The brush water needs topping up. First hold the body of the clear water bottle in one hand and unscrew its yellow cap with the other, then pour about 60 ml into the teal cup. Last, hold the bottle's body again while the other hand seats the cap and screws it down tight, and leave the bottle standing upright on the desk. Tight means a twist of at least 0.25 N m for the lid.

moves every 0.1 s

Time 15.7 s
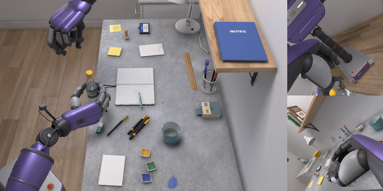C549 R430771502499510599600500502049t527544717i536619719m507619719r478617713l452619691e358780313 L412725521499600492587505550051t526457718i542379719m511379719r483430616l462432604e329646549

R459500536500487500500 L509509487507517498500e527492452
R466499531500489500500 L507508489506514498500e524500459
R475500522499492500500 L504507491505510499500e517508468
R484499513499494499500 L501505493504506499500e512510478
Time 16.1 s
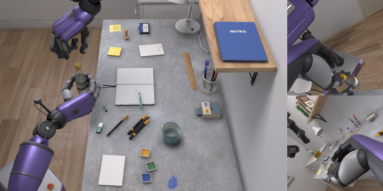C549 R417771514487510599599500513049t527544717i536619719m507619719r478617713l452619691e365781319 L415729518499600498594501533051t526457718i542379719m511379719r483430616l462432604e336640536

R492499505
hold
hold
hold
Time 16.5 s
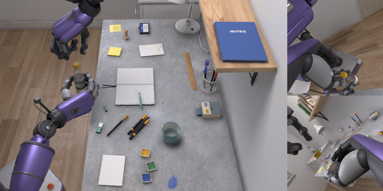C549 R415771515485511598599499516049t527544717i536619719m507619719r478617713l452619691e369781319 L415729518500600501595500531051t526457718i542379719m511379719r483430616l462432604e336639535

L499506499t500494500i500503500m500504500
L498512498i500504500m500505500
L497520498t500494500i500504500m500505500e508533494
L497525498t500495500i500504500m500505500e507540496
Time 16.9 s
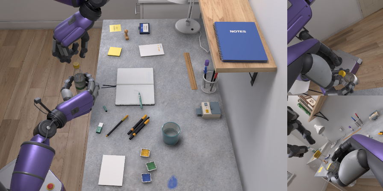C549 R415771515484511598599499516049t527544717i536619719m507619719r478617713l452619691e369780319 L416734518500600500595500531041t526451718i542383719m511384719r483430616l462432604e336644536

Re506502509 L497527498t500495500i500504500m500505500e508540494
L498525498t500495500i500504500m500505500e506537492
L498517498t500495500i500504500m500505500e507530490
L497511498t500495500i500504500m500505500e507522489
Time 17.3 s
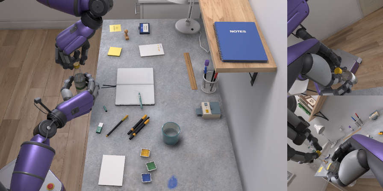C549 R415771515484511598599499516049t527544717i536619719m507619719r478617713l452619691e369781319 L415745517500600500595500531030t526445718i542388719m511390719r483430616l462432604e337656537

L498505499t500495500i500504500m500505500
Lt500500499i500504500m500505500
L497499499i500504500m500500499
Li500504500m500500499
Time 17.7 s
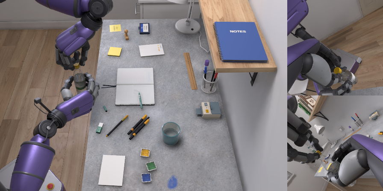C549 R415771515484511598599499516049t526543717i536619719m507619719r478618713l452619691e369781319 L415746517500600500595500531025t526444717i542393719m511393719r483430616l462432604e337657538

Li500505500
Lt500501500i499500500
Lt501488497i499504498m500505498r500500498l501500498
Lt502476493i498510496m500511496r500500495l501499495
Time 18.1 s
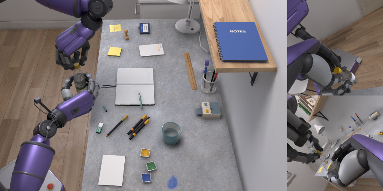C549 R415771515484511598599499516049t526543717i536619719m507619719r478618713l452619691e369781319 L415746517500600500595500531022t526443717i541395719m511394719r483430614l463432603e336657538

Lt503468490i497515495m499515494r500500495
Lt503470490i497515495r500500495l501499496
Lt502476493i498513496m499512495r500499495l501499496
Lt502481494i498511497m500510496r500499495l501499496
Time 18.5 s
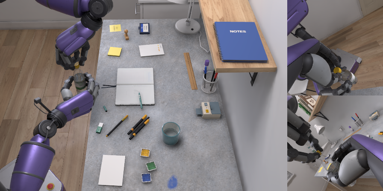C549 R415771515484511598599499516049t526543717i536619719m507619719r478618713l452619691e369781319 L415746517500600500595500531020t526441717i541395719m510395718r483429609l463430598e337657538

Lr500499495l501499496
Lt502480494r499499495l500499496
L498499499500499500500
R499499499500501501500 L498499499500491500500r499499495l500499496
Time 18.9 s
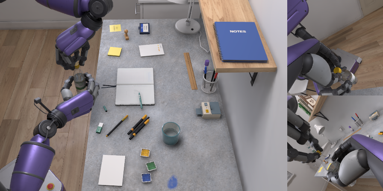C549 R415771515484511598599499516049t526543717i536619719m507619719r478618713l452619691e369781319 L415746517500600500595500532020t526441717i541395719m510395719r483429603l462429593e337657538

R498499499500503501500 L498499499500481499500
R497499500500504500500 L498499500499469499500t503477493i498512496m500512495r500498497l500499497
R496499500501505500500 L497499500499460499500t506473491i498512495m500514494r500497498e483512529
R496499500500506500500 L498499500498456499500t509470490i498512495m499517493l500499499
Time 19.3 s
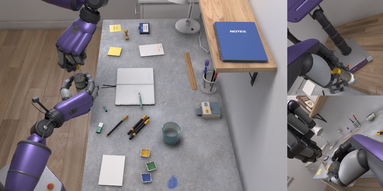C549 R415771515489510599599500511049t526544717i536619719m507619720r478618713l452619691e362782321 L415746517499600503573499568019t518441716i541399718m511392719r483427599l462427589e330659548

R496498500500507500500 L499498500497455498500t514470490r499498499e465508546
R496498500500508500500 L498497501497455497500i497510497m498519492
R496498500500508500500 L498497501497455496500t518472491
R496499499500507500500 L498497500496454496500e450504548
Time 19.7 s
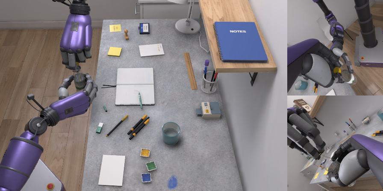C549 R415771515499511599600500501049t526544717i536619719m507619720r478618713l452619691e347783326 L415746517498600504506496600019t528441717i542395719m510396718r482425598l461427589e312657569

R497498498501507500500 L498497500496456496500t507471490i497515495m500514494
R498498499501506500500 L497497500496460496500e455495534
R497498499500505500500 L497497499497463496500t502471490i497517494
R498498499500505501500e489501517 L498497499498467496500
